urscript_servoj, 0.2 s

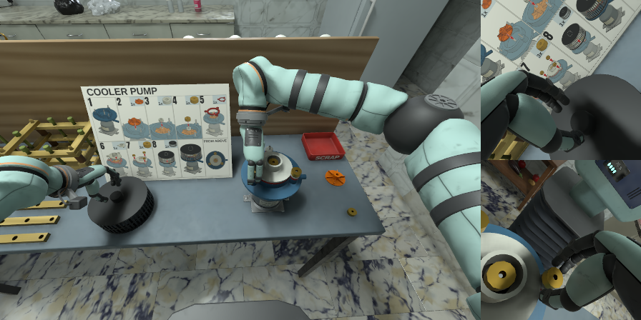R joints 93 35 -72 80 -100 127 29, 430 -48 180, 0 0 -100, -99 12 0, 31, tips 13 17 104, 20 61 105, 5 61 105. L joints 13 73 -8 126 76 -78 56, 440 331 103, 0 0 -100, -99 17 0, 36, tips 13 -15 104, 20 -63 105, 5 -63 105. Torso joints 230. Base. Head -2 41. Camera 151 -2 550, 65 -3 -76, -4 -100 1
servoj([1.6170, 0.6154, -1.2593, 1.4005, -1.7426, 2.2104, 0.5074]) # right
rq_move(157) # right
set_thumb([0.013, 0.017, 0.104]) # right
set_index([0.020, 0.061, 0.105]) # right
set_middle([0.005, 0.061, 0.105]) # right
servoj([0.2222, 1.2657, -0.1327, 2.2055, 1.3279, -1.3643, 0.9767]) # left
rq_move(141) # left
set_thumb([0.013, -0.015, 0.104]) # left
set_index([0.020, -0.063, 0.105]) # left
set_middle([0.005, -0.063, 0.105]) # left
set_torso([0.230])
set_base([0.000, 0.000, 0.0000])
set_head([-0.0410, 0.7168])

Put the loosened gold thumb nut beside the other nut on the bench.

servoj([1.4211, 0.6846, -1.0152, 1.5301, -1.7513, 2.0008, 1.0862]) # right
set_middle([0.005, 0.061, 0.104]) # right
servoj([0.2209, 1.2615, -0.1365, 2.2025, 1.3228, -1.3627, 0.9739]) # left
set_index([0.020, -0.064, 0.105]) # left
set_torso([0.231])
